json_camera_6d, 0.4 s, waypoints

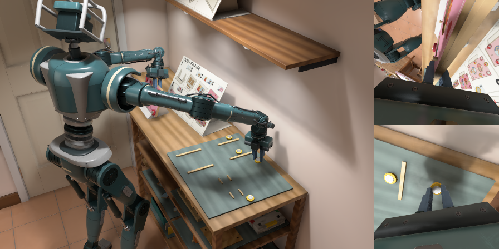R 316 148 1602, 10 81 58, 82 27 -51, 21. L -162 -180 1950, -2 100 -2, 86 3 51, 12. Base. Camera 1879, -1 -83 -55
{"right": {"position": [0.316, 0.148, 1.602], "rotation": [0.570, -0.519, 0.637, 0.816, 0.268, -0.512], "gripper": 0.021}, "left": {"position": [-0.162, -0.180, 1.950], "rotation": [-0.513, 0.009, 0.859, 0.859, 0.026, 0.512], "gripper": 0.012}, "base": [0.000, 0.000, 0.000]}

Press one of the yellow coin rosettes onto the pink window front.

{"right": {"position": [0.255, 0.088, 1.662], "rotation": [0.572, -0.605, 0.554, 0.792, 0.231, -0.565], "gripper": 0.000}, "left": {"position": [-0.162, -0.173, 1.954], "rotation": [-0.516, 0.010, 0.857, 0.857, 0.026, 0.515], "gripper": 0.000}, "base": [0.000, 0.000, 0.000]}
